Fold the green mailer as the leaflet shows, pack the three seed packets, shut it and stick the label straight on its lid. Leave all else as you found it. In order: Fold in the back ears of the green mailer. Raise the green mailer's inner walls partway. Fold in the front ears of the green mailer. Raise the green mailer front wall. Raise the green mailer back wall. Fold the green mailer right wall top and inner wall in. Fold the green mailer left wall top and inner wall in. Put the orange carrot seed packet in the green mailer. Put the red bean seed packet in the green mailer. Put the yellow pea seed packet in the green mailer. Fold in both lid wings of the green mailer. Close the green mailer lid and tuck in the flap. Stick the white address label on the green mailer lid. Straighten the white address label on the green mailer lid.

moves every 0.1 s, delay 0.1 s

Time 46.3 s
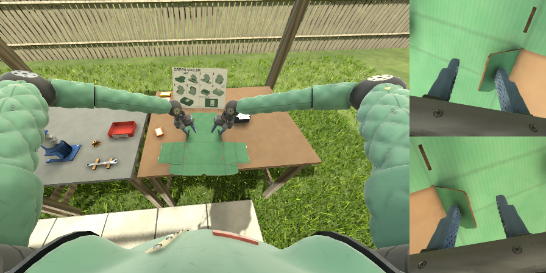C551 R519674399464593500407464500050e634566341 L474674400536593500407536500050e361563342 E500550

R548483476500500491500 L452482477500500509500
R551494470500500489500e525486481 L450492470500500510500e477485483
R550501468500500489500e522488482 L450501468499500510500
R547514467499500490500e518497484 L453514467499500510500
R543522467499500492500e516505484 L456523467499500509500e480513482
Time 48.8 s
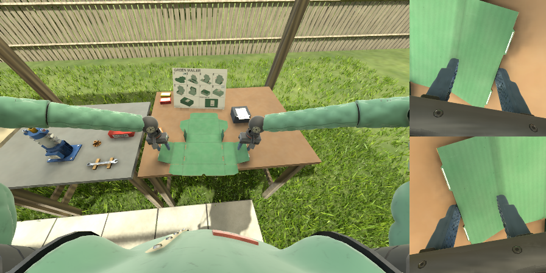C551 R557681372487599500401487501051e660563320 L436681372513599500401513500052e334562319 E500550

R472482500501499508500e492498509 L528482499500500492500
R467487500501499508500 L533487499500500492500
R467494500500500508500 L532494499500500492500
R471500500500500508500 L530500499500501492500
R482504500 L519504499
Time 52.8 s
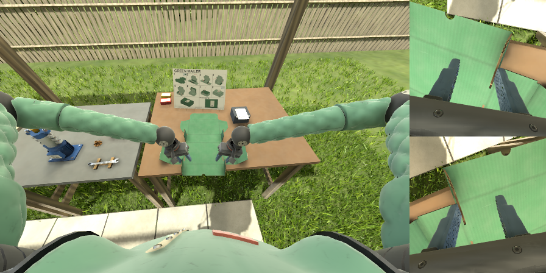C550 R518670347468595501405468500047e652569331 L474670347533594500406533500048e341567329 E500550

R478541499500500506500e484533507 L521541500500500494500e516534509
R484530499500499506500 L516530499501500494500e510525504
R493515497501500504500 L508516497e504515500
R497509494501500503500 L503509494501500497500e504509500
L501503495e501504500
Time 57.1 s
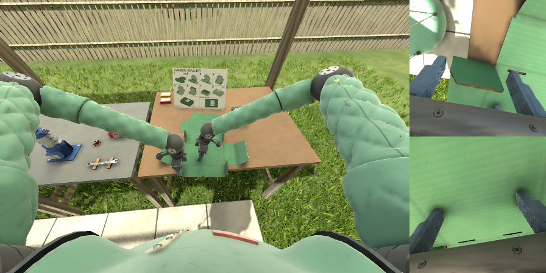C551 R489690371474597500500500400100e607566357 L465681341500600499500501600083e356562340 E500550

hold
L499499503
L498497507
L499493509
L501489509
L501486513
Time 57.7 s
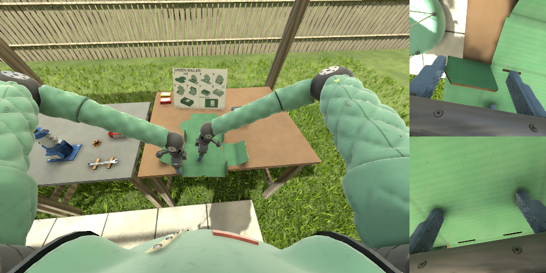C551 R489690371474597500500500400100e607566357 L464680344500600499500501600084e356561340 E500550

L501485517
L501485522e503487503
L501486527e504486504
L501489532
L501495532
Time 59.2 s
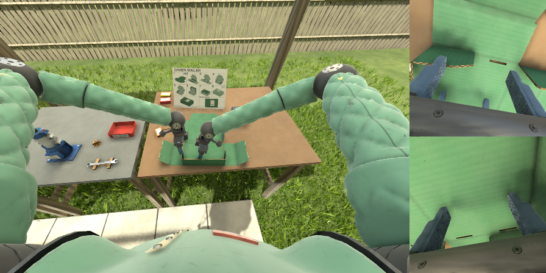C551 R489684368474597500499500400069e609562356 L464674370501600498500502600083e359554342 E500550

R501458469e505475498
R500477459500500500490 L500504496
R500495460
R500509470500500500484
R501525483
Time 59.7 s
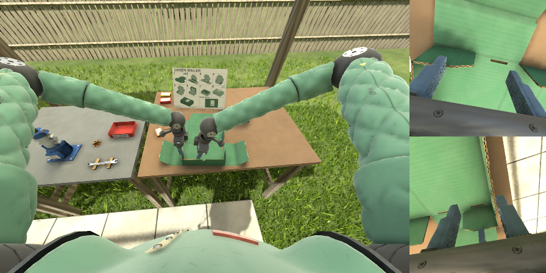C551 R489667353474597501499501400049e613552355 L465673370500600498501502600083e360554343 E500550

R501537493499500500480e491526503
R501544498
R500541499500500500487
R501530498
R502521498
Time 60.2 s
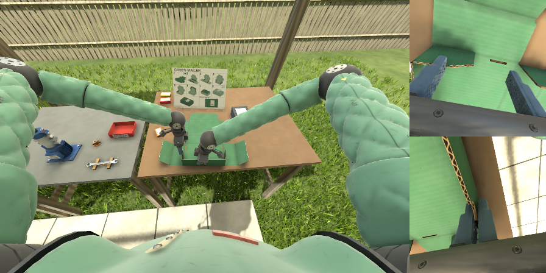C551 R488684349474596500499500400003e610565355 L464674370500600498501502600083e360554342 E500550

R502525498
R502528498
hold
hold
hold
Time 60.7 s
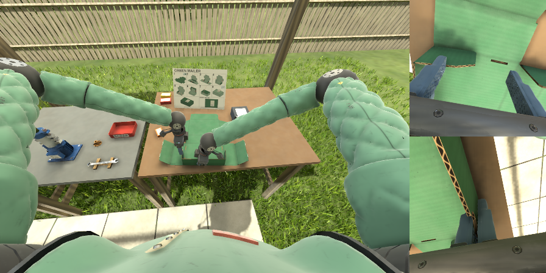C550 R489686351473596501499500400003e610568357 L464674371500600498501502600083e360554344 E500550

R501518498
L500502499
L500489503
L500477510
L501478528
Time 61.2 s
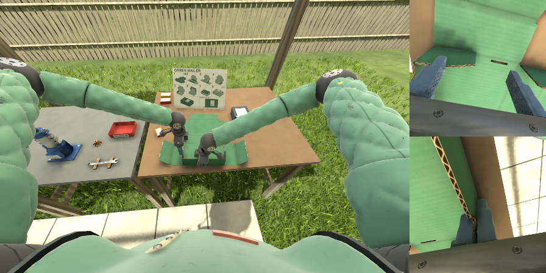C551 R489686350473596501499500400002e610568357 L464673371500600498501502600083e360554344 E500550

L502490545e513496509
L502501555e519503513
L503504554e521507514
L502508540e517510511
L501512525e515512509
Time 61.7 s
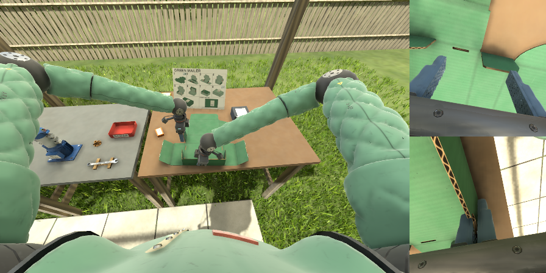C551 R488686350474596501499501400002e610568357 L465669392500600499501501600083e365552347 E500550

L500525510e512517507
L500533501
L500526494
L500507491
L500494489
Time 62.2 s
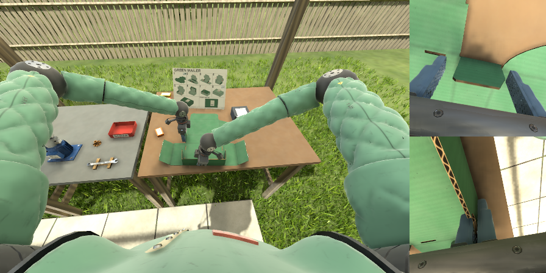C551 R489686350474596501499501400002e610568356 L465681398500600499501501600083e370559350 E500550

L500489488
L500486484
L500485481
L501486475e495494497
L501488471e494493497
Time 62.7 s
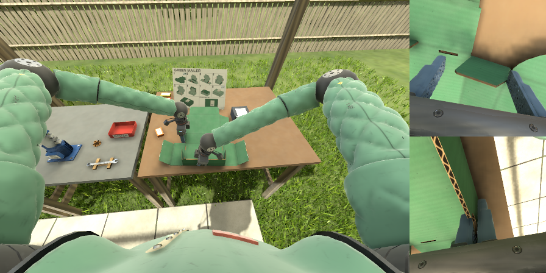C551 R488686350474596501499501400002e610568356 L465675393500600501501499600084e366556347 E500550

L500491467e495496497
L500497466498500500500e494501496
L500501467e495503497
L499506470e497506498
L499508473
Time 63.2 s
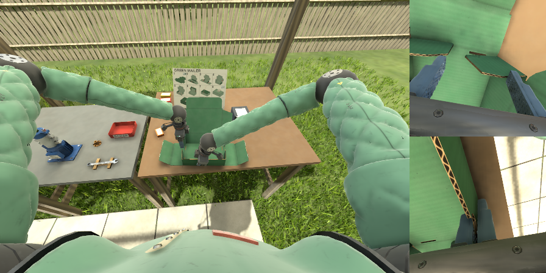C551 R489686350474596501499501400002e610568357 L465671379500600502501498600084e361552345 E500550

L500510479
L500509487
L500508492498500500493
L500507496
hold
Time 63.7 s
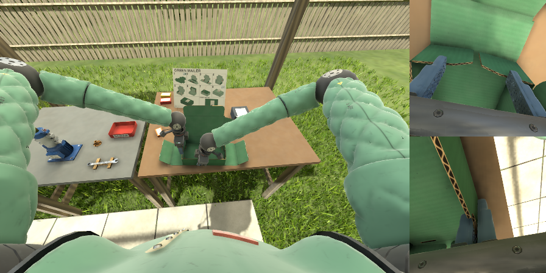C550 R489686350474596501499501400002e610568357 L465673372500600502501498600082e360554344 E500550

hold
L500506499499500501505
L500505499
L500504499
hold
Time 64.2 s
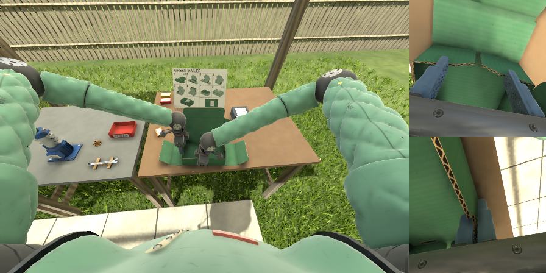C550 R489686351474596500499500400002e610568357 L465674371500600500501500600076e360554345 E500550

hold
L500505499499500500500
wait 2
R501517499499500500519 L500507499
R502515499 L500508499
R502513499 L500510499
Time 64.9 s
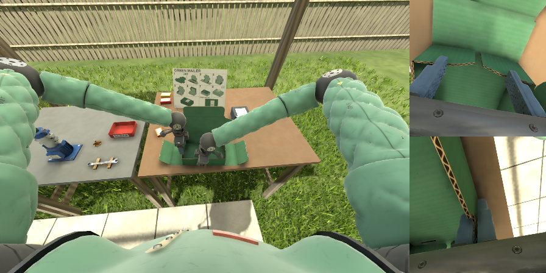C550 R489686351474596501499500400002e610568357 L465674371500600501501499600080e360554344 E500550

R501506499500500500524 L500512499
R499475499e501480502
R499457499
R500447499
R505453499499502500500
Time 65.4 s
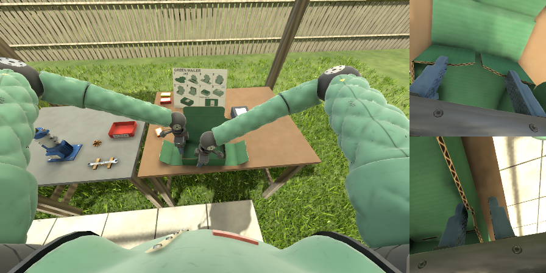C551 R489681350474597501499500400030e610563356 L465674370500600501501499600079e360554343 E500550

R523471504497512499500e526482489
R543488509495523499496e542492480
R556499511494530498500e551502473
R557501512494531498494e550503471
R556500512494531498500e546502470
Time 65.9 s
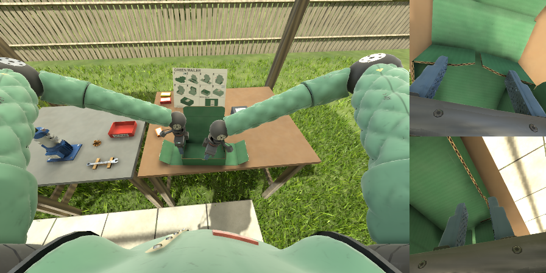C551 R503668353476597502472495404026e627554349 L465673371500600501501499600080e360554344 E500550

R554501511494530498500e544502469
R554500511494530498500e541501468
R555500511493530498496e539500467
R554500511493530498500e535499468
R554501511494530498500e532501468
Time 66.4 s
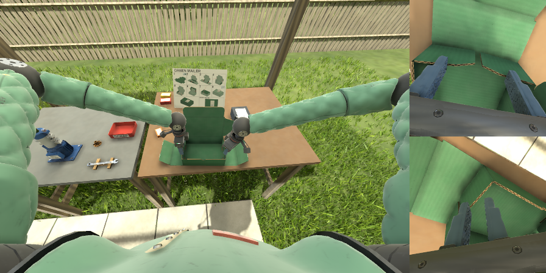C551 R531669359480598503426487434020e650555331 L465674371500600501501499600080e360554344 E500550

R555500511494530498500e529500468
R554501511494530498496
R551501512494529498500
R548507512494527498500
R533517512496518500500e508508489
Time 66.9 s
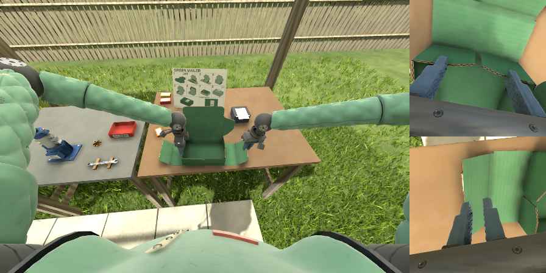C551 R559669365484599501403484483016e666555313 L465673371500600501501499600080e359554344 E500550

R518528511498510502500e500512500
R504541507500503503500e490519512
R498544504500501502497
R496530500500500501497
R498512499
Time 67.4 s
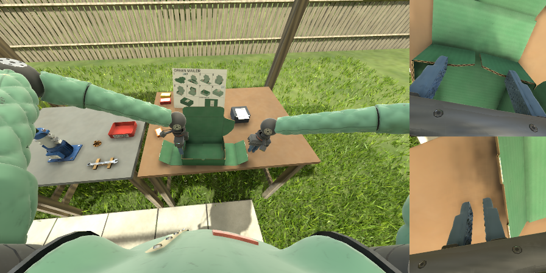C551 R568685370481598500402481501013e667562312 L464674371500600501501499600079e359554344 E500550

hold
hold
hold
hold
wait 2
R498500500
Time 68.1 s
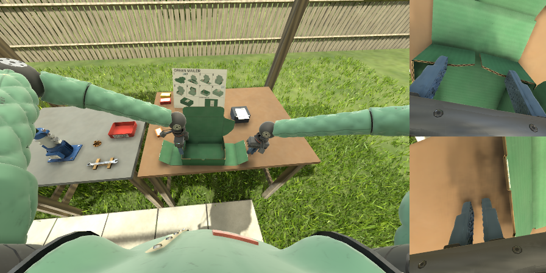C551 R568689370481598500402481501013e666564313 L465674371500600501501499600079e359554344 E500550

R497500501
hold
hold
hold
R482498499501500497505
R466498499500500494508e473502533
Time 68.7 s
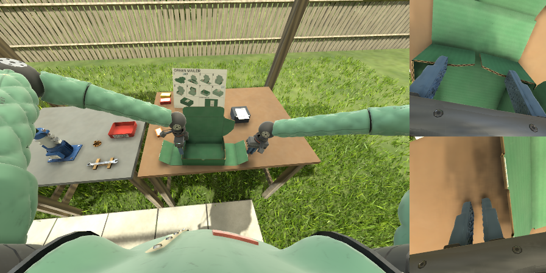C551 R568689370481598500402481501013e666564313 L465674371500600501501499600079e359554344 E500550

R459498500500499493500e467501539
R469498500500500493505
R478495499500500498500
R486490499500500504504
R489480499500500509500
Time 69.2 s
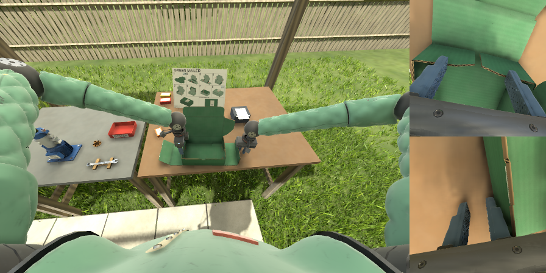C551 R553688370490599500401490501023e655564326 L465674371500600501501499600079e360554344 E500550

R486471499500500511507
R479468499500500511500e505493495
R472470499501500510510
R469477500501500509500
R469486500500500508507
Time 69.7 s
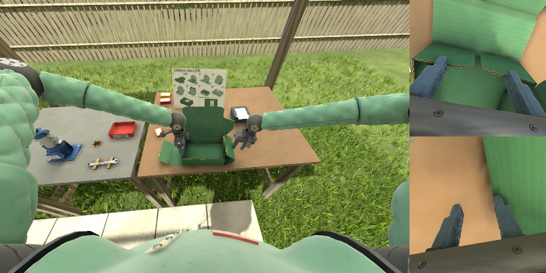C551 R545675370474597500403474501042e658561322 L464674371500600501501499600080e358554344 E500550

R468492500500500508500
R468496500500500507497e487508513
R470497499e484506516
R472496499501500502494e481503518
R478499499502500498500
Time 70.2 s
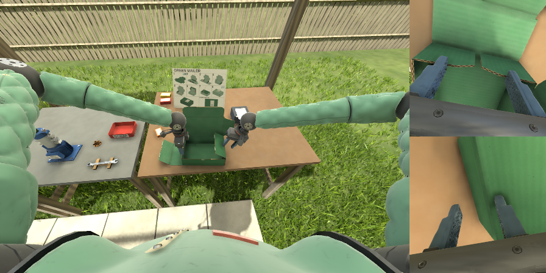C551 R530671371463593500407463501045e654563327 L465674371500600501501499600079e359554344 E500550

R484504500504501495496
R490511501508503491500
R494515502512504489500
R497518503516504487497
R497522503518504485500
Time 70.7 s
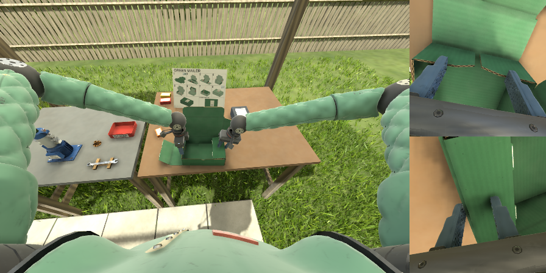C551 R523674371474596511404473500036e646564335 L465674371500600501501499600079e359554344 E500550

R497524504520503486500e472521519
R498521505519502488500
R499517505518501491500
R500511504516501493490
R503507503512501496500
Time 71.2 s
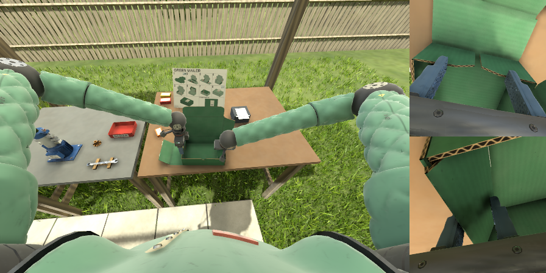C551 R524682373497591542400497500033e635572342 L465673371500600501501499600079e359554344 E500550

R504506501507500500490
R506507501503500501490
R504507501501500500490
R503505501500500500491
R501504501500500500493
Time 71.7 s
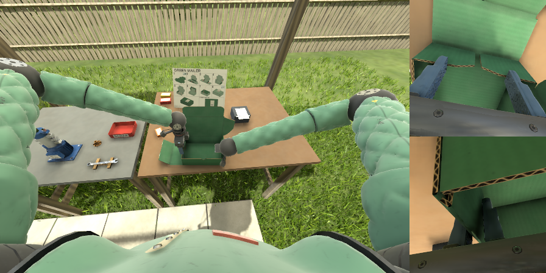C550 R526683374500585553400500500013e635576341 L465673371500600501501499600080e359554344 E500550

R500504501500500500494
R499504501500500499495
R499503501500500500495
Re496499503
R499506501500500500507
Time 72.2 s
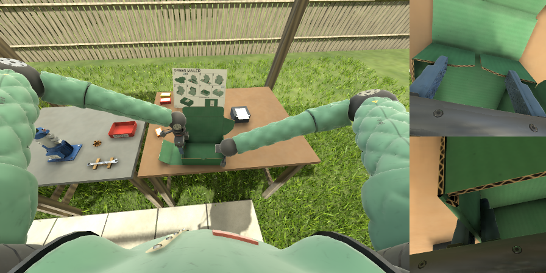C550 R526684374500585553400500500008e636576341 L465673371500600501501499600079e359554344 E500550

R499513501
R499520501
R499524501499500500507
R499521500
hold
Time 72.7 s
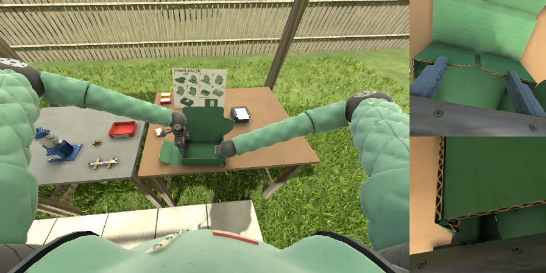C550 R526687375501585553400501501010e634578342 L465674372500600501501499600079e360554345 E500550

R499513502
hold
hold
R499508502503500500490 L498493497
R499505502e498504501 L495477495e494486495
R499504502 L482474489e483484487
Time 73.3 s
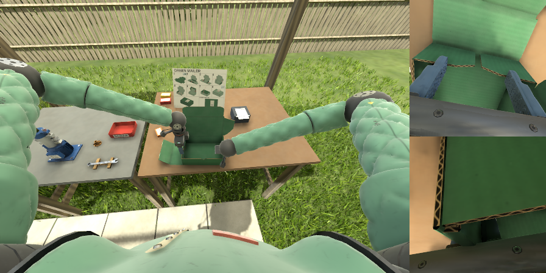C550 R526688374501586551400500501009e634578342 L465673371500600500501500600081e359554344 E500550

L468481484500498500491e471486478
L466493486499488499500
L471498493498477498490
L477502498498470498500
L479502500498469498491e485508485
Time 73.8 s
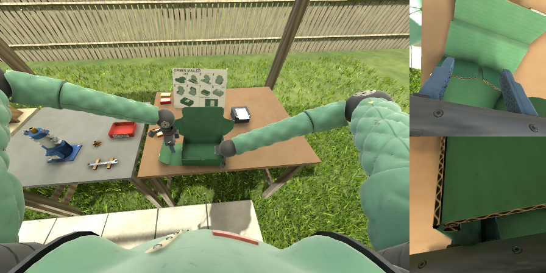C551 R526688373500586551400500500009e635577341 L453666365502600499485502599063e346550332 E500550

L480502501498469498500
L480502500498469498491
L479502500497469498500
L478502500497469498491e484506483
L478502501498469498500
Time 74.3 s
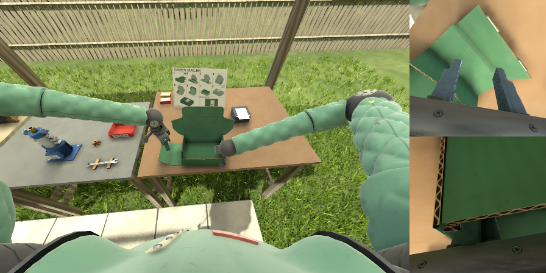C551 R526688373500586551400500500009e635577340 L442667366507600497435507576045e336553322 E500550

L479502501498470498491
L480503500498470498500
L480503501498470498492e489506485
L482504501498472498500
L482507503498475498496
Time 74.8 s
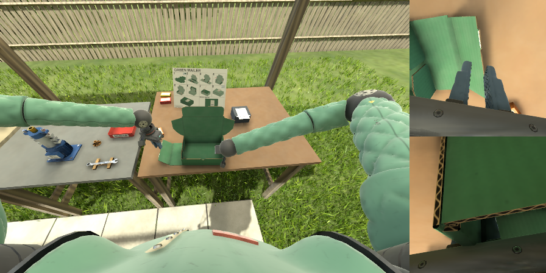C551 R526688373500586551400500500009e635577341 L431669367512599498406512531019e327556311 E500550

L486517506499481497500
L489527508499487496500
L496540506499493496500e509520511
L501545503e513520517
L504532500501500499500
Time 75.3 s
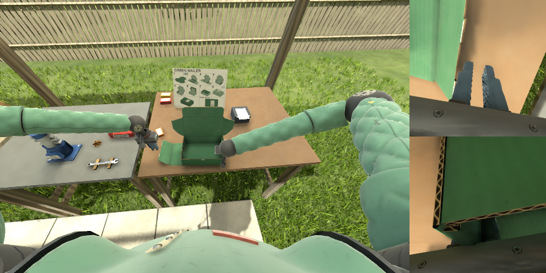C551 R527688374500586550400500500009e635577341 L424680370518598499402518500015e325562307 E500550

hold
hold
hold
L516498498500500503503
L530498498500499506506
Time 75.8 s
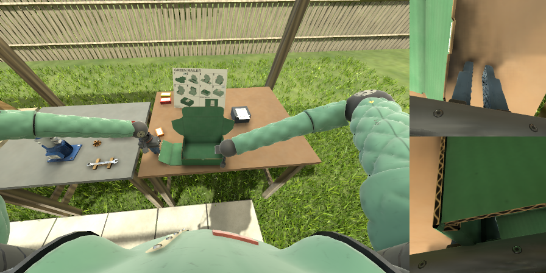C551 R526688373500586550400500500009e635577341 L425689370519598500402519501015e327566309 E500550

L537498499500499507500e529502537
L531498499500500507503
L522495499500500502500
L513490498500500496505
L510480498500500491500
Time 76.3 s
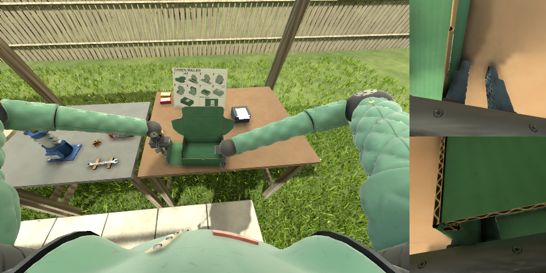C551 R526688373500586550400500500009e635577340 L438688370510599500401510500023e336566321 E500550

L514471498500500489506
L520468499500500489500e495494495
L526470499500500491510e501495502
L530478499500500492500e507500508
L531486499500500492507e509504510
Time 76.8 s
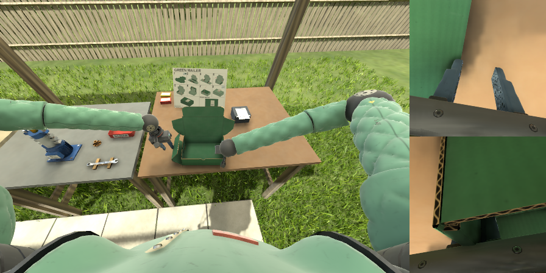C551 R527688373501586550400500500009e636577341 L446675370526597500403526499042e333563318 E500550

L532492499500500492500
L532495499501500493497
L530496499501500495500
L528496499501500498491
L522499499501500502500e520501521
